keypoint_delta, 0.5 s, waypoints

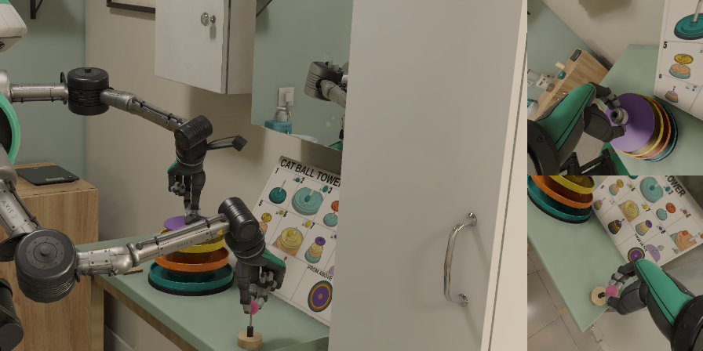R 7 611 1481, -1 100 0, 43 1 90, 18, tips 15 29 124, 23 62 125, 6 62 125, -10 42 56, -22 41 51. L -134 525 1807, 0 100 0, 19 0 -98, 38, tips 15 -20 124, 24 -73 125, 6 -73 125, -10 -40 66, -22 -39 60. Base. Camera 696, 1 24 97, 100 -5 0

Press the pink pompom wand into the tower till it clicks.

R500500500506500513494500487t503524492i498489496m500487495r500499500l501499501 L502501499496499508502499491t500498500i500506500m500506500r500500500l500500500 B500500500
